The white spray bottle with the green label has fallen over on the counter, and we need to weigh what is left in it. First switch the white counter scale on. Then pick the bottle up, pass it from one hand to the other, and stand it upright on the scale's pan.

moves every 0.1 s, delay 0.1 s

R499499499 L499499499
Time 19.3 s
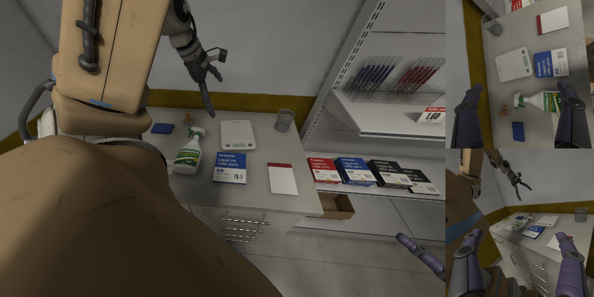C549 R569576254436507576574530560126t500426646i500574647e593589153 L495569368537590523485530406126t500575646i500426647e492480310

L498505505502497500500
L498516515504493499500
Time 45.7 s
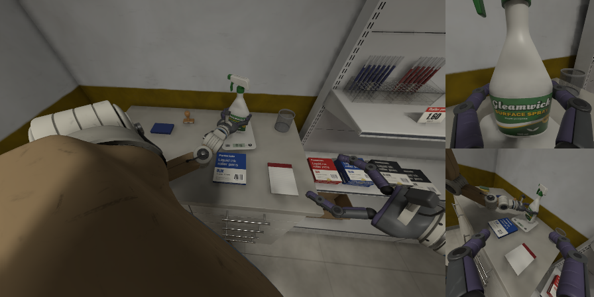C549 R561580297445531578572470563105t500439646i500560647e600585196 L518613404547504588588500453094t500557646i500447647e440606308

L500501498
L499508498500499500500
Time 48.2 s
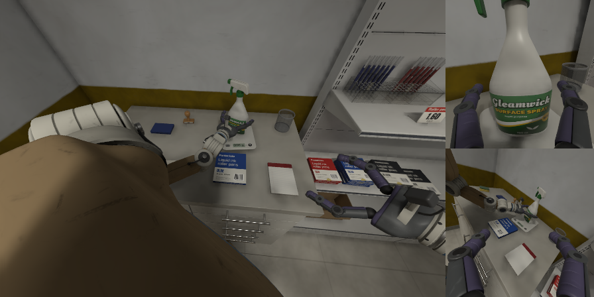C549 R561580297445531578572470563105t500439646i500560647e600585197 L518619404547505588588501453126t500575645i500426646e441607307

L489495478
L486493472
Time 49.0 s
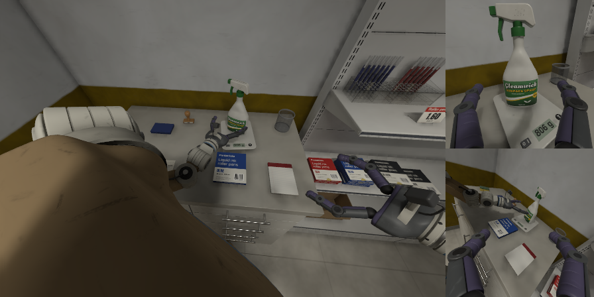C549 R562580297445530577572470563105t500439646i500560647e600585197 L506611382547505588588501453126t500575646i500426646e426605292

L492489484
L496494492
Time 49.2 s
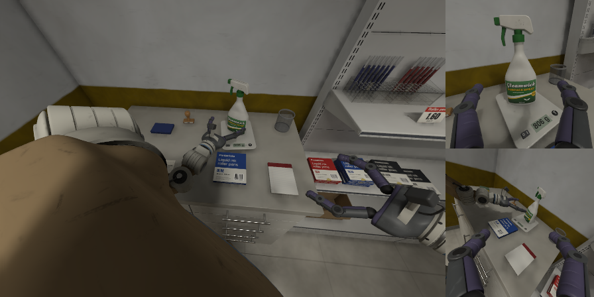C549 R562580297445530578572470563105t500439646i500560647e600585197 L504608378547505588588501453126t500575646i500426646e422603289

hold
hold
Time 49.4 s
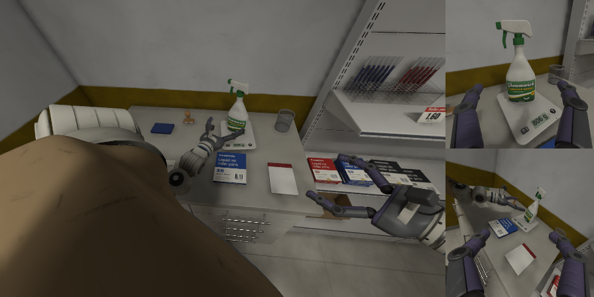C549 R562580298445530578572470563105t500439646i500560647e600585197 L503607376547505588588501453126t500575646i500426646e421603288

hold
hold
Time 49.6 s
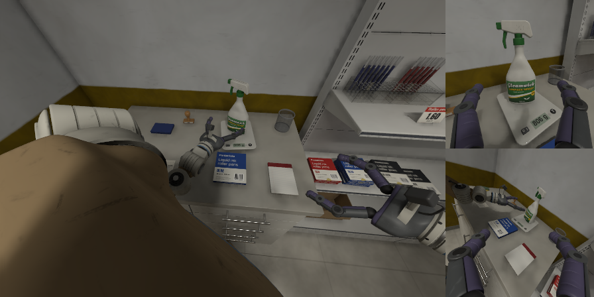C549 R562580298445530578572470563105t500439646i500560647e600585197 L503607376547505588588501453126t500575646i500426646e421603288

hold
hold
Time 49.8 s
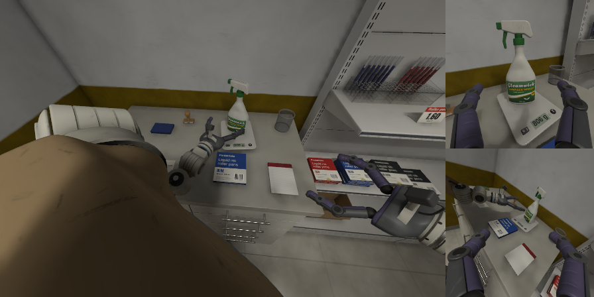C549 R562580297445530578572470563105t500439646i500560647e600585197 L503607376547505588588501453126t500575646i500426646e421603288

hold
hold
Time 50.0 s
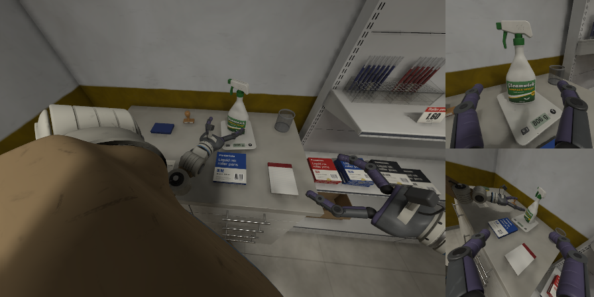C549 R562580297445530578572470563105t500439646i500560647e600585197 L503607376547505588588501453126t500575646i500426646e421603288

hold
hold
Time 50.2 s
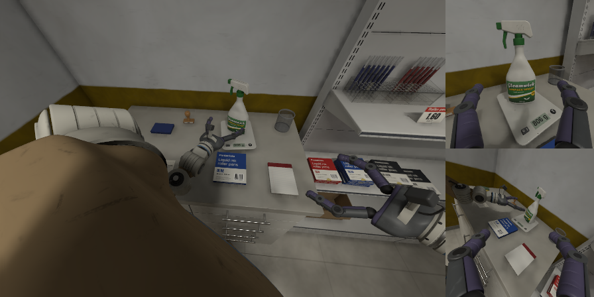C549 R562580297445530578572470563105t500439646i500560647e600585197 L503607376547505588588501453126t500575646i500426646e421603288

done
